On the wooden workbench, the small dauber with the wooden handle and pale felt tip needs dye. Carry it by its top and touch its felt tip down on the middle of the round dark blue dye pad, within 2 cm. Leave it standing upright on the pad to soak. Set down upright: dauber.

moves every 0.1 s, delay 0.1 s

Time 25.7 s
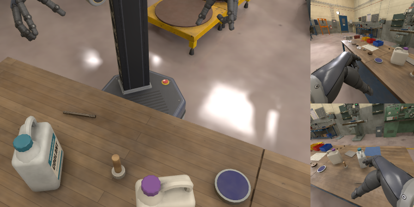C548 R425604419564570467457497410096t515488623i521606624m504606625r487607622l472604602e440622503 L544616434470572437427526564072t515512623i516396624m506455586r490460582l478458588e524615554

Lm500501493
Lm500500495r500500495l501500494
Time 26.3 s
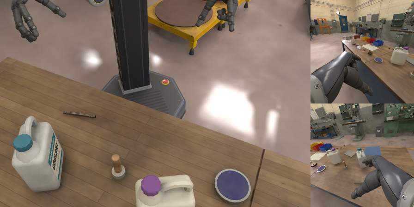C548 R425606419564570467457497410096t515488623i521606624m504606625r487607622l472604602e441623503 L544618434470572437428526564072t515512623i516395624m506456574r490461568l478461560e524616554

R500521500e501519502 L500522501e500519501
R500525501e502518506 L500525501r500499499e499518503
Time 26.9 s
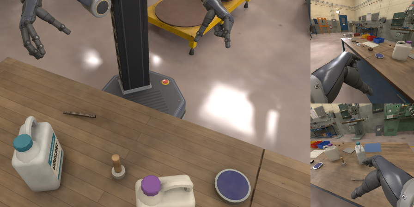C548 R425621419564570467457497410096t515488623i521606624m504606625r487607622l472604602e441635505 L544633434470572437428526564072t515512623i516395624m506456574r490460566l478461560e524628555

R500518501e500520499 L500518500e500520500
R500519501e500520500 L500519501e500520500
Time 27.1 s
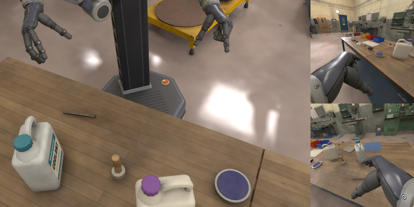C548 R425625419564570467457497410096t515488623i521606624m504606625r487607622l472604602e441640504 L544637433470572437428526564072t515512623i516395624m506456574r490460566l478461560e524633555

R500520501e500520500 L500520501e500520501
R500520501e500520500 L500519501e500520500
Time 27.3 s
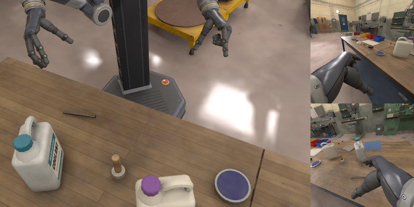C548 R425629419564570467457497410096t515488623i521606624m504606625r487607622l472604602e441644504 L544641434470572437428526564072t515512623i516395624m506456574r490460566l478461560e524637555

R500520501e500520500 L499520501e500520500
R500520500e500520500 L499520500e500520500
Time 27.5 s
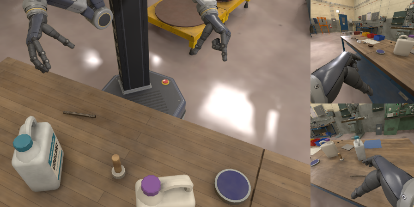C548 R425633419564570467457497410096t515488623i521606624m504606625r487607622l472604602e441649505 L544645434470572437428526564072t515512623i516395624m506456574r490460566l478461560e524642555

R500518500e499520499 L500519500e500520500
R500518501e499520499 L501518501e500520500
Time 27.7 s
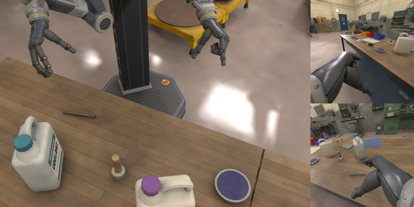C548 R425639419564570467457497410096t515488623i521606624m504606625r487607622l472604602e441653505 L544651434470572437428526564072t515512623i516395624m506456574r490460566l478461560e524646555

R500518501e500521498 L500518501e500520500
R500515501e498522494 L500515501e501521498
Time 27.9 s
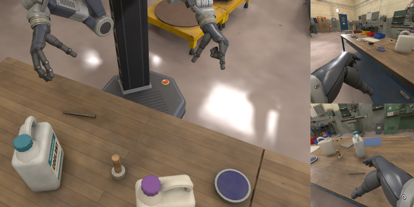C548 R425643419564570467457497410096t515488623i521606624m504606625r487607622l472604602e441658504 L544655434470572437427526564072t515512623i516395624m506456574r490460566l478461560e524651555

R499509500e498517493 L500509500e501517497
Re499507496
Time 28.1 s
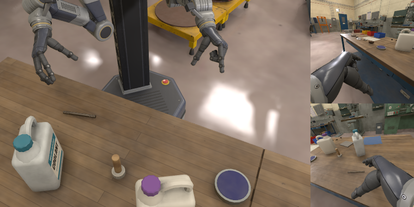C548 R425646419564570467457497410096t515488623i521606624m504606625r487607622l472604602e441663503 L544658434470572437427526564072t515512623i516395624m506456574r490460566l478461560e524656555

R500500501
L500500501
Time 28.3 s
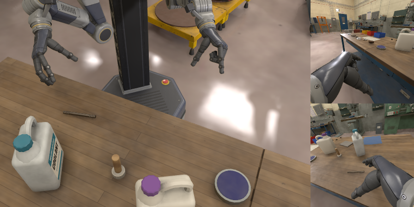C548 R425646419564570467457497410096t515488623i521606624m504606625r487607622l472604602e440665502 L544658433470572437428526564072t515512623i516395624m506456574r490460566l478461560e524658554

hold
hold
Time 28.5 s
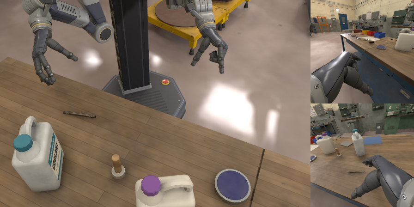C548 R425646419564570467457497410096t515488623i521606624m504606625r487607622l472604602e440664502 L544658434470572437428526564072t515512623i516395624m506456574r490460566l478461560e524657554

L495499494t500495501i500504501
L489497485500500501500t500488501i499511501
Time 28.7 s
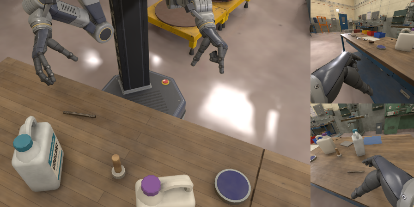C548 R425646419564570467457497410096t515488623i521606624m504606625r487607622l472604602e440664502 L544658433470572437427526564071t515512623i516395624m506456574r490460566l478461560e524657554

L482495476500500503500i500512501
L477492468499501504500t500487500i500514500
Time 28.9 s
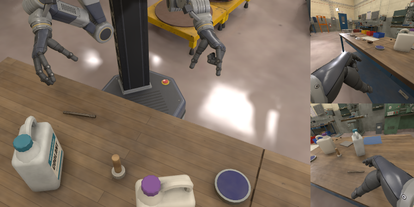C548 R425646419564570467457497410096t515488623i521606624m504606625r487607622l472604602e440664503 L541657429469572437427525564059t515504624i515403625m506456574r490460566l478461560e525659550

L474491463499501505500t500495501i500506501
L472490462500501506500t500482500i500518500m500500498r500500498l501500498
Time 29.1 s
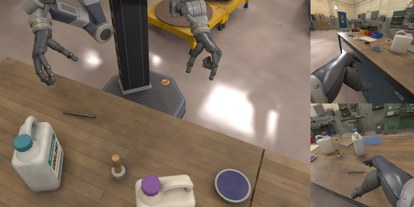C548 R425646419564570467457497410096t515488623i521606624m504606625r487607622l472604602e440664503 L535655421466570437427523564049t515498624i515410625m506456574r490460566l478461560e528662542

L472489462500501506500t500494500i500505500m501500500r501500500l501500500
L472488462500501506500t501483499i501516499m500500498r500500498l500500498
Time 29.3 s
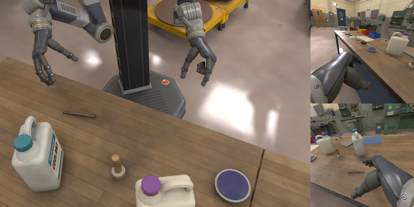C548 R425646419564570467457497410096t515488623i521606624m504606625r487607622l472604602e440664503 L528653412463569437426519565038t515490625i515418626m506456573r490460565l479461559e531665531

L472488461499502506500t500505500i500493500m500500501r500500501l500500501
L472488461499502507500
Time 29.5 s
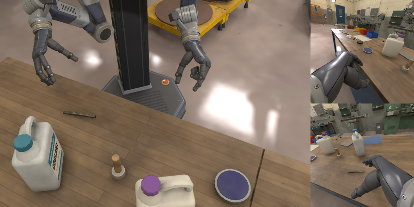C548 R425646419564570467457497410096t515488623i521606624m504606625r487607622l472604602e440664503 L522650403459567438426516565029t516484624i516423625m506456573r490460565l479461558e535666520

L472489462499501507500
L472489462499501507500
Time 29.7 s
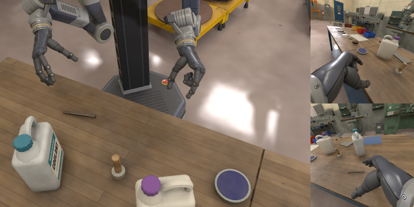C548 R425646419564570467457497410096t515488623i521606624m504606625r487607622l472604602e440664503 L515648394455564438426512566039t515491625i515415626m506456574r490460566l479461559e536665508

L472489462499501507500
L472490462499501506500
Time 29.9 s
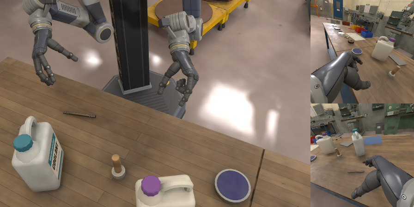C548 R425646419564570467457497410096t515488623i521606624m504606625r487607622l472604602e441664503 L509645386451561438426508567042t515492625i515414626m506456574r490460566l479461560e537663498

L472492462500501506500
L472493462500501506500
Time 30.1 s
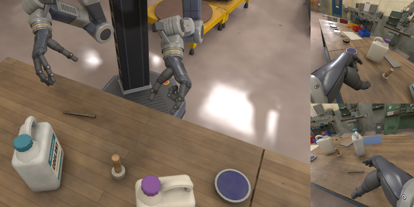C548 R425646419564570467457497410096t515488623i521606624m504606625r487607622l472604602e441664503 L502643377448559438426505567042t515493625i515414626m506456574r490460566l479461560e536659489

L472495462499501505500
L472498463499501504500
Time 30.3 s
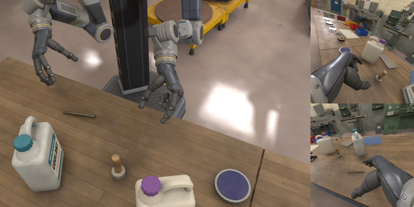C548 R425646419564570467457497410096t515488623i521606624m504606625r487607622l472604602e441664503 L495642368445557439427502568042t515493625i515414626m506456574r490460566l479461560e534655481

L475502468
L480506475
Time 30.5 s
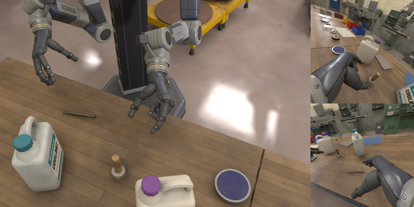C548 R425646419564570467457497410096t515488623i521606624m504606625r487607622l472604602e441664503 L489642360443555439427500569042t515493625i515414626m506456574r490460566l479461560e530650474

L486508483
L491507490
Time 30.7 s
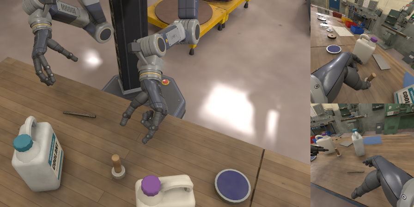C548 R424646419564570467457497410096t515488623i521606624m504606625r487607622l472604602e441664503 L484644354443555439427500569042t515493625i515414626m506456574r490460566l479461560e528647470

L497504496
L500501500
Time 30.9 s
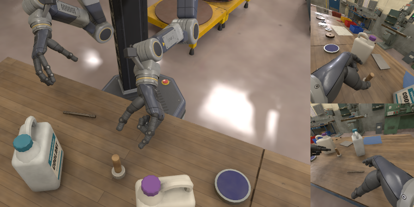C548 R424646419564570467457497410096t515488623i521606624m504606625r487607622l472604602e441664503 L482645352443555439427500569042t515493625i515414626m506456574r490460566l479461560e526645468

hold
hold
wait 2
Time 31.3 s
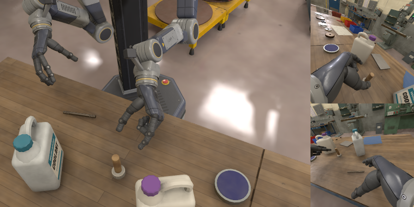C548 R424646419564570467457497410096t515488623i521606624m504606625r487607622l472604602e441664503 L483645352443555439427500568042t515493625i515414626m506456574r490460566l479461560e526645468

L501499502
hold
hold
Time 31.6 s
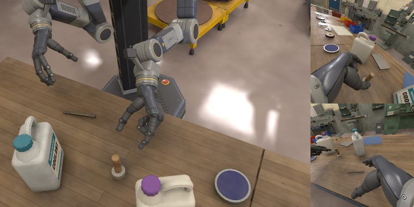C548 R424646419564570467457497410096t515488623i521606624m504606625r487607622l472604602e441664503 L483645353443555439427500569042t515493625i515414626m506456574r490460566l479461560e526645468

L501499501
hold
L500500500t500497500i500503500
L497503497t500496500i500504500
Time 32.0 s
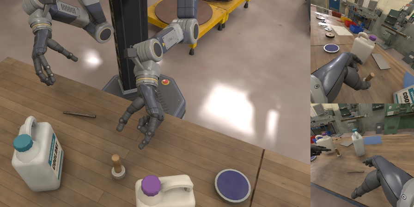C548 R425646419564570467457497410096t515488623i521606624m504606625r487607622l472604602e441664503 L483645353443555439427500568042t515493625i515414626m506456574r490460566l479461560e526645468

L494508494
L492512491t500497500i500504500
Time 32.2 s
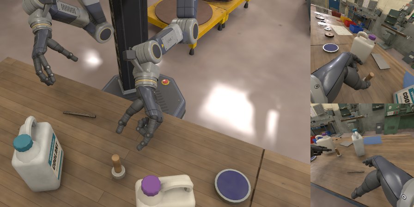C548 R425646419564570467457497410096t515488623i521606624m504606625r487607622l472604602e441664503 L482646351443555439427500569038t515490625i515417626m506456574r490460566l479461560e525645468

L489514489t500497500i500504500
L489514489i500504500
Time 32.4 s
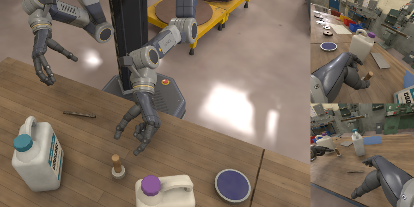C548 R425646419564570467457497410096t515488623i521606624m504606625r487607622l472604602e441664503 L480650349443555439427500569036t515489625i515419626m506456574r490460566l479461560e524643467

L491512490t500497500i500505500
L492510492t500497500i500505500
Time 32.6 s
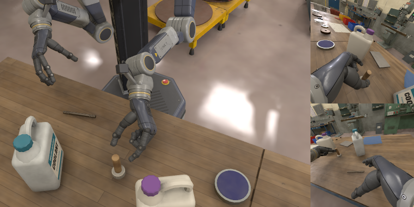C548 R424646419564570467457497410096t515488623i521606624m504606625r487607622l472604602e441664503 L477653346443555439427500569033t515487625i515421626m506456574r490460566l479461560e522641465

L494509493t500496500i500506500
L495507495500500501500t500496500i500506500
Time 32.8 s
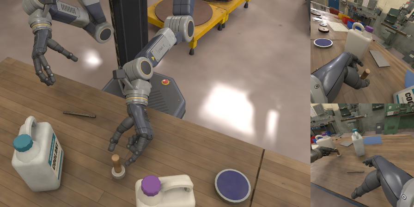C548 R424646419564570467457497410096t515488623i521606624m504606625r487607622l472604602e441664503 L475655344443555439427500569030t515485625i515424626m506456574r490460566l479461560e520639464

L496505497t500496500i500506500
Lt500495500i500506500
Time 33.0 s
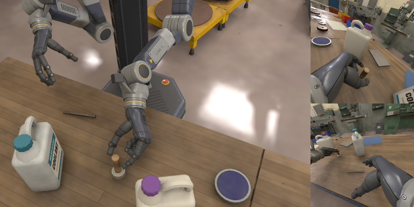C548 R424646419564570467457497410096t515488623i521606624m504606625r487607622l472604602e441664503 L474657343442555439427500569026t515483625i515427626m506456574r490460566l479461560e519637463

Lt500495500i500506500
Lt500495500i500506500
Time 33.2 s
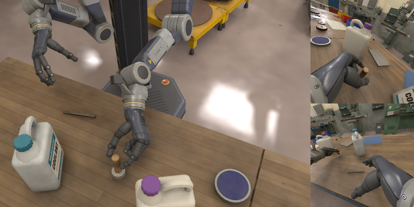C548 R424646419564570467457497410096t515488623i521606624m504606625r487607622l472604602e441664503 L474657342442554439427500569021t515480625i515431626m506456574r490460566l479461560e519637462

Lt500495500i500506500
Lt500494500i500506500
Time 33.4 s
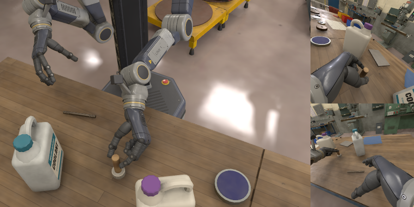C548 R425646419564570467457497410096t515488623i521606624m504606625r487607622l472604602e441664503 L474657343442554439427500569016t515477625i516435626m506456574r490460566l479461560e519637462

Lt500494500i500507500
Lt500494500i501507500
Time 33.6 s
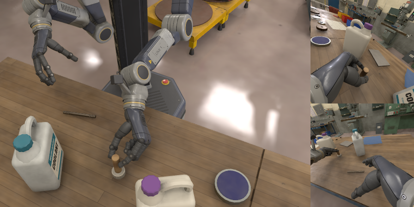C548 R425646419564570467457497410096t515488623i521606624m504606625r487607622l472604602e441664503 L474657343442555439427500569013t515475625i516438626m506456574r490460566l479461560e519637462

Lt500497500
L501498501t500495498i501506498l500500499
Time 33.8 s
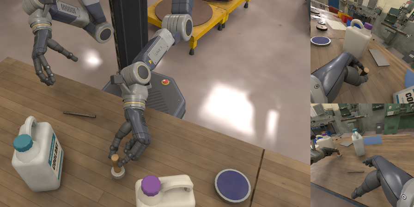C548 R424646419564570467457497410096t515488623i521606624m504606625r487607622l472604602e441664503 L474657343442555439427500569009t515473625i516441627m506456574r490460566l479461560e519637462

L503492500t500490497i501510496m500500497r500500497l500500497
L507484500l501500497
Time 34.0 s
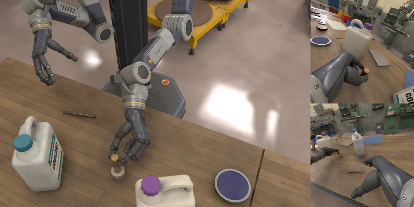C548 R424646419564570467457497410096t515488623i521606624m504606625r487607622l472604602e441664503 L474657343442555439427500569009t515473625i516442626m506456574r490460566l479461559e519637462

L517478499t501488497i502510497m500500497r500500497
L528477497500499500500m500500497r500500497l501499498
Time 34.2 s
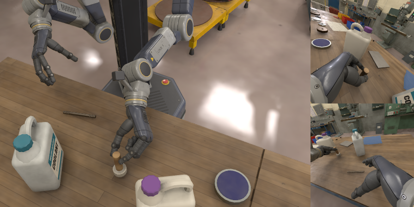C548 R424646419564570467457497410096t515488623i521606624m504606625r487607622l472604602e441664503 L476653342442555439427500569008t515472625i516442626m506456572r490460563l479461557e519637462

L539479496500497500500m500500497l501499498
L547483496500496500500m500500497r500500497l500500498
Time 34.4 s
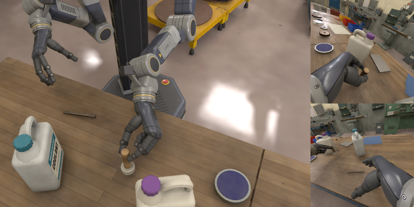C548 R424646419564570467457497410096t515488623i521606624m504606625r487607622l472604602e441664503 L483648341443555438426500568008t515472624i516441626m506456570r490460562l479460556e522637462

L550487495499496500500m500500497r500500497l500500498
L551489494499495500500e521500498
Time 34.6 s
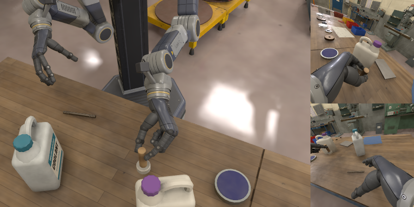C548 R425646419564570467457497410096t515488623i521606624m504606625r487607622l472604602e441664503 L494645340445555437424500565008t515472624i517441626m506456568r490460560l479460555e526638461

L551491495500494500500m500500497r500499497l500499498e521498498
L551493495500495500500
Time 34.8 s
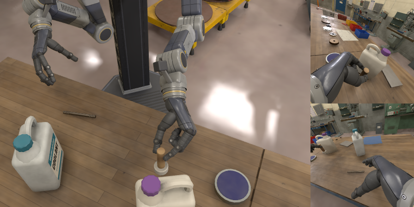C548 R425646419564570467457497410096t515488623i521606624m504606625r487607622l472604602e441664503 L506643338448555434421500562008t515472624i517441626m506456567r490460559l479460553e531638461

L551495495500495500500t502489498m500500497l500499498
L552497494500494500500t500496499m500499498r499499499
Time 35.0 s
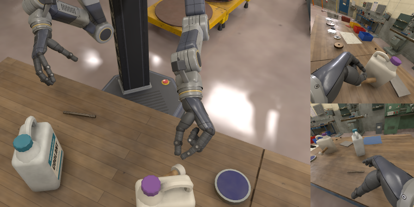C548 R425646419564570467457497410096t515488623i521606624m504606625r487607622l472604602e441664503 L517642336451555432419500559000t516463622i518450624m506456565r490459557l479459552e535637461

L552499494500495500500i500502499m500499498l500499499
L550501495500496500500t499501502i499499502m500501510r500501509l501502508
